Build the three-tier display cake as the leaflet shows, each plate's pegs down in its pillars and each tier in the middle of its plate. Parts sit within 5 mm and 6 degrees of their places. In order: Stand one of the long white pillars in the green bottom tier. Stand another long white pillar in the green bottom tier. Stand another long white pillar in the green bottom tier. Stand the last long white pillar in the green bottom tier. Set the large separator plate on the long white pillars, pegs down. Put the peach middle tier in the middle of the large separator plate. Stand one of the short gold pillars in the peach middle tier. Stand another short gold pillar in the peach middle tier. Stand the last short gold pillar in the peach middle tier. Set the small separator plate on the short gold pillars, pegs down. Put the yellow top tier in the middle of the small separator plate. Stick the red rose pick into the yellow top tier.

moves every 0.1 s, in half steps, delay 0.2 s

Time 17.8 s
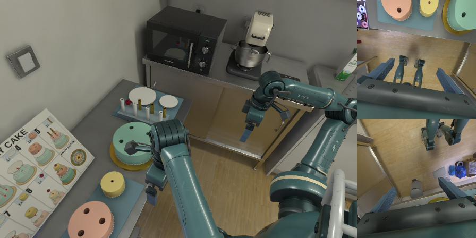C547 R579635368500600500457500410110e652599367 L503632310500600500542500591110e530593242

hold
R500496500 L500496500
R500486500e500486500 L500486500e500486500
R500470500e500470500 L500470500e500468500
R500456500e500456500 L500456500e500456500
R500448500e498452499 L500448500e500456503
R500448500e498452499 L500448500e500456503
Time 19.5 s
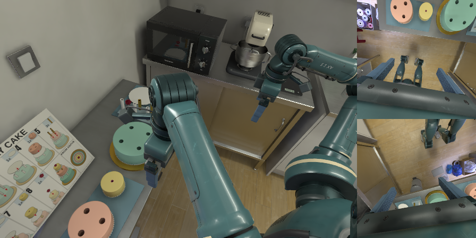C547 R579607368500600500457500410110e652573366 L503603310500600500542500591110e531567242

Le500488497
hold
L500500500
hold
hold
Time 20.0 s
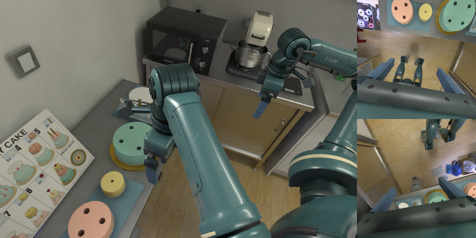C547 R579603368500600500457500410110e652568367 L503600310500600500542500591110e530561242

B501499500
B505495501
B511491502
B516486504
B521481505
B526477505
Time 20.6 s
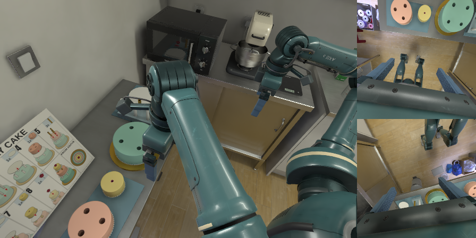C547 R577603371500600500458500409110e651568369 L501600313500600500542500591110e529561244

B531473506
B534470507
B537467508
B540465508
B542463509
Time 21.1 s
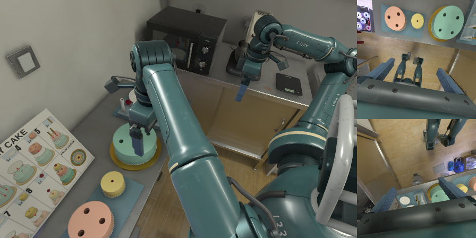C547 R566603389500600500460500408110e641568387 L492600329500600500540500592110e522561259

B543462509
B544461510
B544462509
B544462509
B542463509
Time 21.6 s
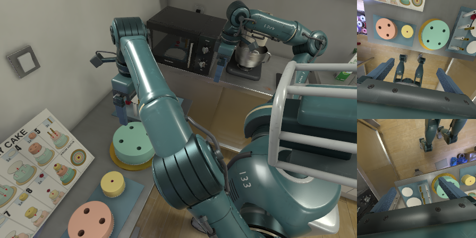C547 R548603418500600500463500407110e622568420 L476600354500600500536500593110e508561288

B540465509
B538467508
B535470507
B531473507
B526476506
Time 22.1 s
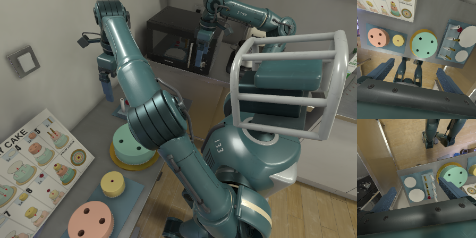C547 R532603441500600500466500406110e605568446 L462600375500600500534500594110e496561310

B521480504
B517485503
B512490503
B506495502
hold
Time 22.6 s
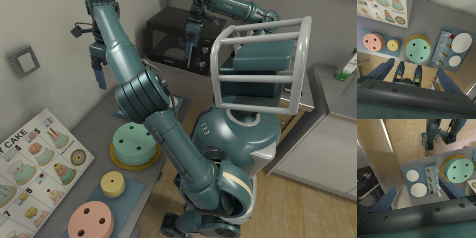C547 R524603452500600499467500405110e598568457 L455600386500600500532500595110e490561320

hold
hold
hold
hold
hold
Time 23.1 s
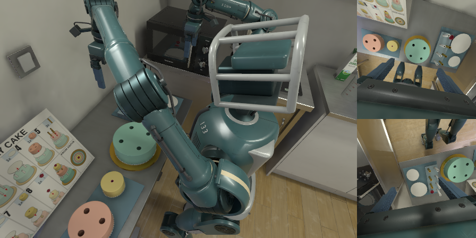C547 R524603453500600500468500405110e597568459 L454600386500600500532500595110e489561322

hold
R500500503500502500500
R502500507499506502500
R507500515496512505500
R511502523497518508500
R515504531496524509500
R516506536493530510500
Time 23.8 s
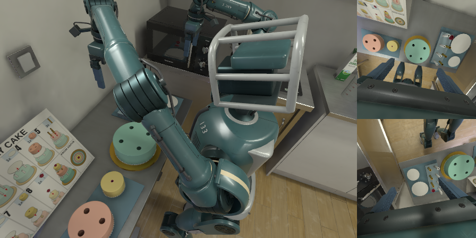C547 R524603455498600498462497408110e598569460 L454600386500600500532500595110e489561322

R517508542489534512500e528548526
R516514546486538512500e528560530
R517522547485540511500e525566530
R513528547483542510500e522568528
R505532544480544510500e514574532
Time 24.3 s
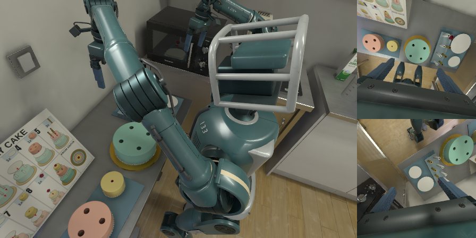C547 R529606467485598490435483426110e606583467 L454600386500600500532500595110e489561322

R498538540477544508500e505578534
R488544536476542505500e491580536
R476546529476540502500e478580536
R463546520477538501500e467578535
R453544510478534496500e452570535
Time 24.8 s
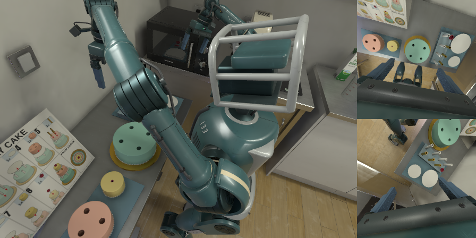C547 R529615476474594480415467458110e607599474 L454600386500600500532500595110e489561322

R443540500480532493500e441560534
R433532493483530493500
R426526483487528491500e422540525 Le500500500
R420520474489528487500e412528522
R414512462492528484500e407510516 Le498498499
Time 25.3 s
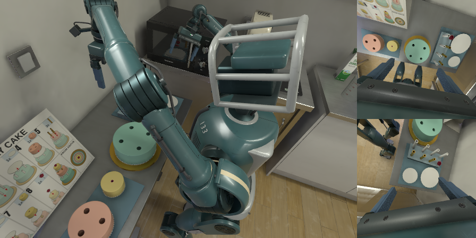C547 R513626477471591470406467494110e590618483 L454600386500600500532500595110e489561322

R414510455494530481500e406496510 Le498502499
R419506451498532479500e410486504 Le502504501
R429506448501534478500e415478497
R436506448503534480500e423474493
R447504451504534481500e431466489
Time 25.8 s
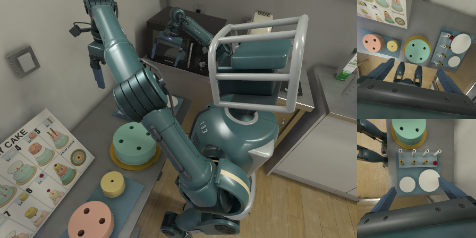C547 R492629465480594473403485521110e566617485 L454600386500600500532500595110e489561322

R455504457506532482500e441462486
R463502463509530484500e449466485
R469500468509526487500e456470485
R476500475510524490500e463472486
R481502481508520493500e472474487
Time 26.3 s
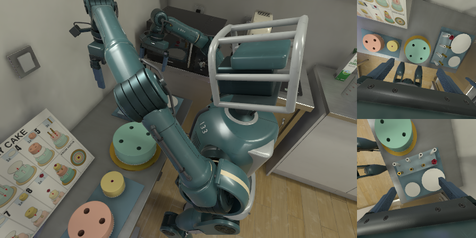C547 R481630455489598483411498545110e553610483 L454600386500600500532500595110e489561322

R487500488506514495500e484480491
R491500491505510496500e488488493
Re491494496
hold
hold
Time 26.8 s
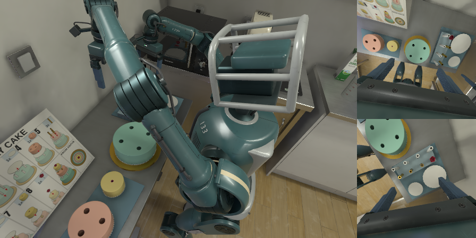C547 R477630451493599490418500557110e546604480 L454600386500600500532500595110e489561322

R504506495500508500497 L499508494500482503500
R508514489500516500489 L497516488500460503500
R513524482501526498500 L495526479501434506500
R517530477503536500491 L493536475501416508500e502490467
R520538473503544500500 L494540471499404509500e493496465
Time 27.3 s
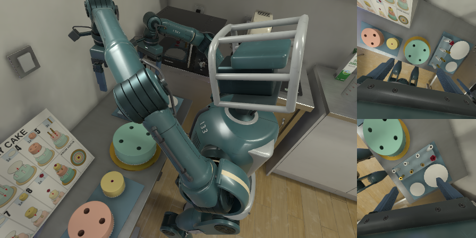C547 R478632450493599491422500563099e547605480 L454602385499600500514500599110e490560320

R524542468502550497490 L494542468497400510500e488502472
R525546466501552496500 L494542468496398509500e487504481
R525546466502552497489 L494542468494398508500e488506489
R525546466502552497500 L495542466492398507500e488508493
R526546464500552497489 L496542465491398506500e485512497
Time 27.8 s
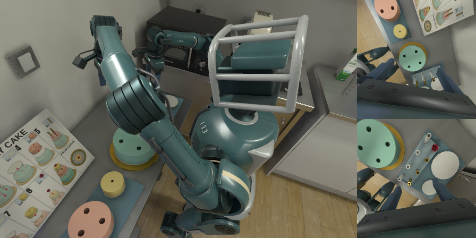C547 R484643442493600496455500589076e549607481 L452613377492599493433500574110e488559313

R526546464500554497500 L498542466490398503500e480516497
R526546464500554497489 L499542467490398500500e480516497
R526544464499552494500 L501540468490398500500e473522493
R526546464498552496490 L501542468490398497500e469526488
R522548467498550496500 L500542470491398496500e467528481
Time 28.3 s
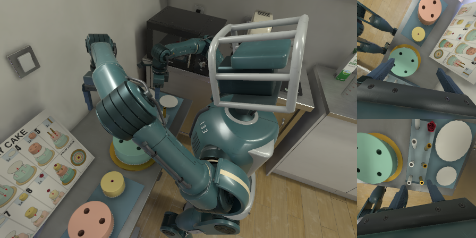C547 R492656432497600500505500600051e548609481 L452625367504598480401500483110e482564311

R521550468498546496500 L501540471492400494500e464532471
R517550477500534497500 L502540474492400494500e462536460
R511548485498520499500 L502542474493400492500e462542447
R504536495 L500542476495398489500e468540439
R501526498500502500497 L499542477498396489500e474540431
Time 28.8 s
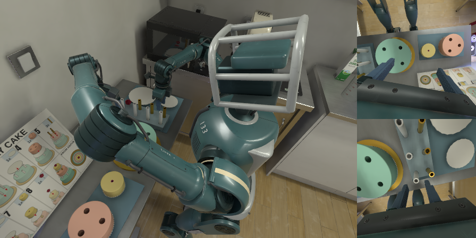C547 R496668425500600500539500592042e546613481 L452636360526596486452500412110e473572302

R500512500500500500497 L498540479498398489500e479542420
L495540479500398490500e487538416
L493540480503398490500e498536412
L493540480504400491500e506536408
R500500500 L491540481506402492500e513536411
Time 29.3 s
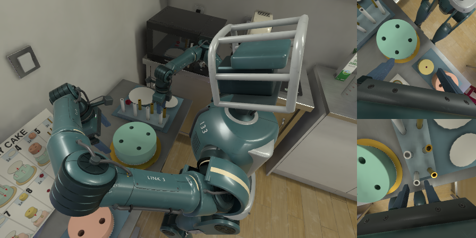C547 R496672425500600500540500592039e546614481 L451646355535593512533500405110e469581286

L490536483508410493500e517538416
L491528486506428495500e517532433
L493518490505448496500e513528452
L496510495502474497500e506518475
Le501510491
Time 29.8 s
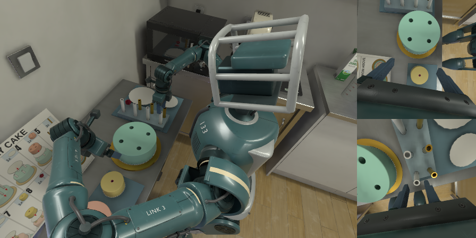C547 R496672425500600500540500592039e546615481 L449655350520589540589500455110e472590264

L500500500500498500500
hold
hold
hold
R500512497500500500497
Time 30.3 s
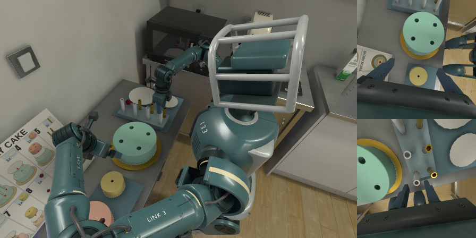C547 R497672425500600500540500592039e546615481 L449656350517589543593500462110e473592261

R499526494500500500492
R501540496
R500544500500500500497e497512500
R500540500e499512502
R500530500e497510498
R500518500e497506498
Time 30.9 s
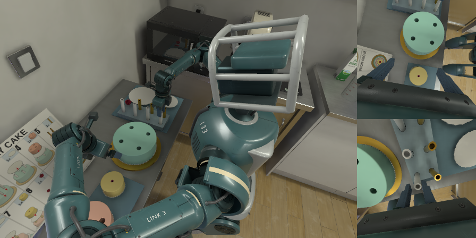C547 R496680424500600500540500592028e544618481 L449655350517589543593500462110e473591261

hold
hold
R501500498500500500472 L500502500
hold
R500500500
